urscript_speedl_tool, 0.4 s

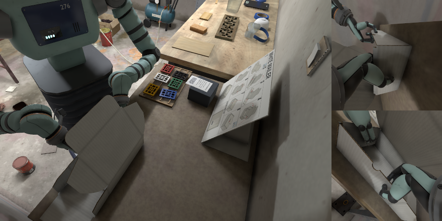R -253 619 319, -1 100 1, 94 2 -34, 0, tips 15 29 90, 17 41 90, 5 40 54. L -118 625 428, 51 78 -35, 49 7 87, 14, tips 13 -28 103, 17 -55 104, 4 -54 103. Base. Camera 665, 4 75 66, 100 -6 0

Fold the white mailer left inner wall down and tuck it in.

speedl(in_tool([0.000, 0.000, 0.000, 0.00, 0.00, 0.00]), a=5) # right
rq_move(255) # right
set_thumb([0.000, 0.000, 0.000]) # right
set_index([0.000, 0.000, 0.000]) # right
set_middle([0.000, 0.000, 0.000]) # right
speedl(in_tool([0.006, 0.008, 0.007, -0.17, -0.01, 0.00]), a=5) # left
rq_move(255) # left
set_thumb([0.004, -0.015, -0.008]) # left
set_index([-0.002, 0.016, -0.007]) # left
set_middle([0.000, 0.014, -0.003]) # left
set_base([0.000, 0.000, 0.000])
